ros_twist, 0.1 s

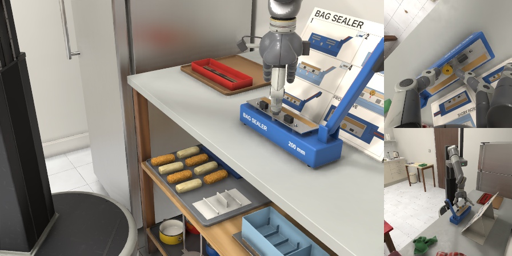R 746 -174 106, 0 0 -100, 8 100 0, 33, tips 0 -29 175, 30 124 157, 0 28 178, -30 125 157. Base. Camera 666 -1195 547, -11 88 -46, 99 12 -1

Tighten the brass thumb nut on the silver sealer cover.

twist: {linear: {x: -0.001, y: 0.000, z: -0.032}, angular: {x: 0.01, y: 0.00, z: 0.49}}
gripper: {position: 0.033}
thumb: {thumb_x: 0.000, thumb_y: 0.000, thumb_z: 0.000}
index: {index_x: 0.000, index_y: 0.000, index_z: 0.000}
middle: {middle_x: 0.000, middle_y: 0.000, middle_z: 0.000}
ring: {ring_x: 0.000, ring_y: 0.000, ring_z: 0.000}
cmd_vel: {linear: {x: 0.000, y: 0.000}, angular: {z: 0.00}}
